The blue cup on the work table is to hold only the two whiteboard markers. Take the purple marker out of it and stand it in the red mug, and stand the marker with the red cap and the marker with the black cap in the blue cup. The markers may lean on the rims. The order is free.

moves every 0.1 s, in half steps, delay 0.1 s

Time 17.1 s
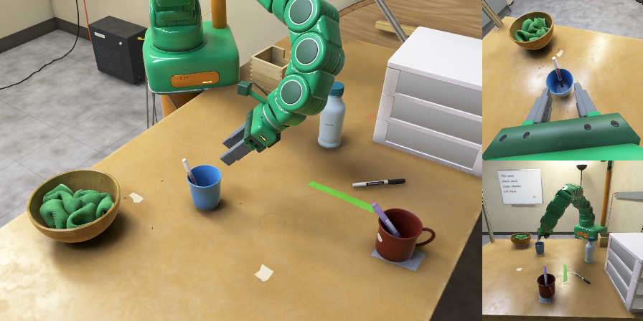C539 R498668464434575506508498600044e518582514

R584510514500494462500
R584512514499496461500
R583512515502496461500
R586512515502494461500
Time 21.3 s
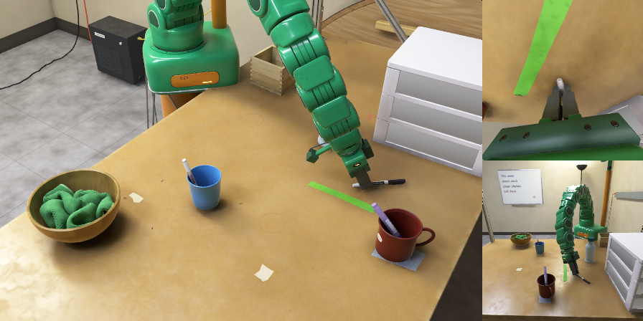C539 R579702476543590505489500599009e520592512

R447438487496496509500
R425438480494492520500
R411442476492488528500
R409448475490486534500
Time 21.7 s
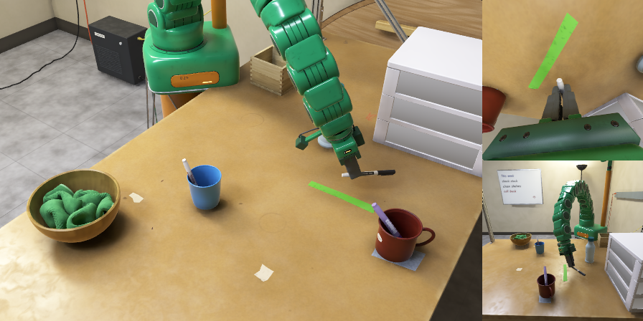C539 R566690473535594502486503599009e514579514

R412448474489486536500
R416448475488486537500
R418450476488486537500
R420452477488486537500
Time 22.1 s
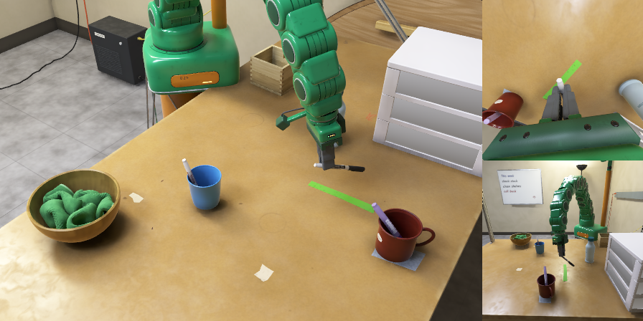C539 R548679468511599497474506596009e514570519

R421454483491486537500
R424454482491486537500
R425454480488486537500
R426454481488486537500
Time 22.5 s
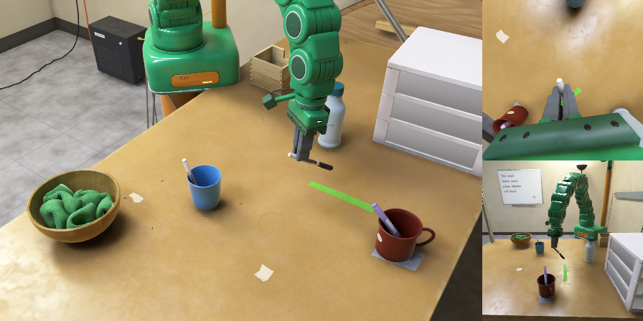C539 R531669464486598489463505593009e516566525

R430456483488486537500
R430458483489486536500
R432460487489486536500
R434462488488486537500
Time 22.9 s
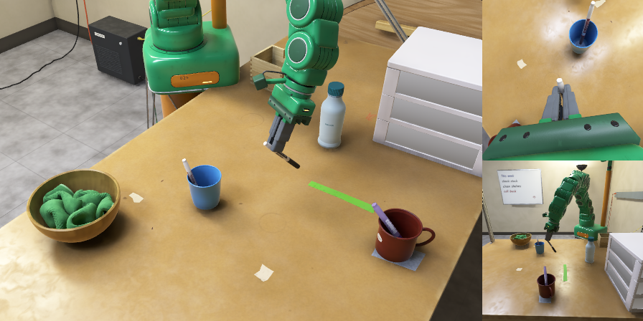C539 R516660461463590478452502588009e519564531

R434464488486486536500
R433466490486486536500
R433466493488486537500
R435470494488486537500
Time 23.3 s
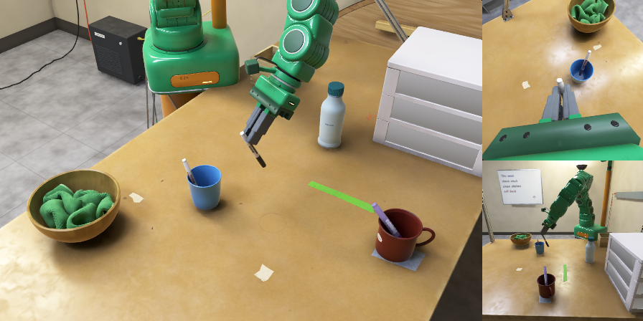C539 R502653459445576465443496582009e522567539

R432474492489486536500
R425480490488488533500
R433496493492492523500
R450510496
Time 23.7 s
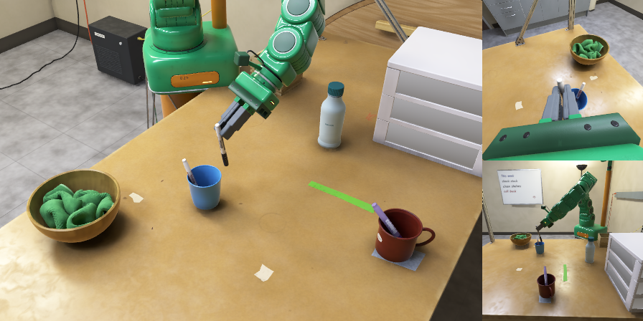C539 R488649457432558454437488577009e524573545

R473512497498498503500e495520504
hold
R497500501
hold
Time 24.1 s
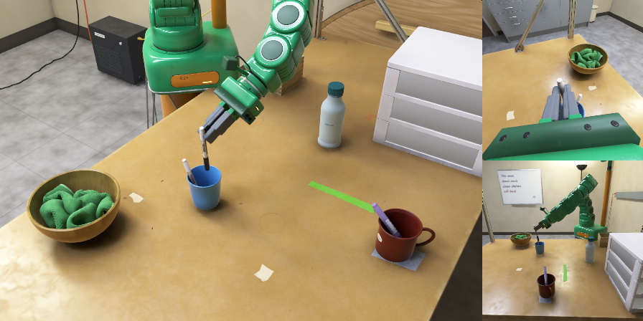C539 R483651456432555453437487576009e523576545

R499504502
R499524502
R498548503
R500570504e507540481
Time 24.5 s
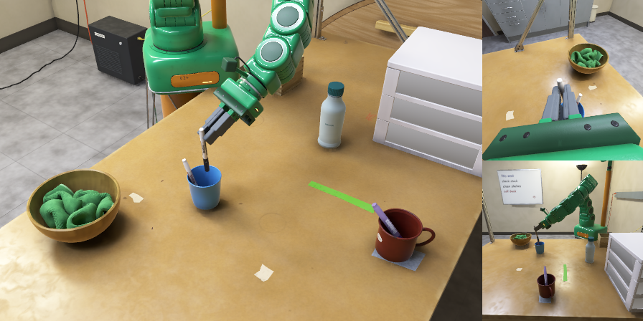C539 R483654457431555453437487576009e524579544

R500580504e508548477
R501578506502500501500e507550481
R501566503e505542482
R502548501e504526483
